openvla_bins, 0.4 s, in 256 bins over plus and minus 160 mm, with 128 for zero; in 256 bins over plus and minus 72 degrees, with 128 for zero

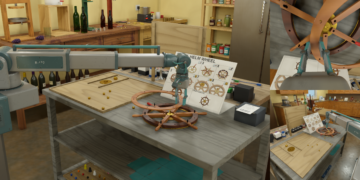R 245 62 1682, 0 94 34, -88 -16 45, 27. Camera 703, 0 -94 -33

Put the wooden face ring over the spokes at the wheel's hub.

160 145 95 128 125 127 46
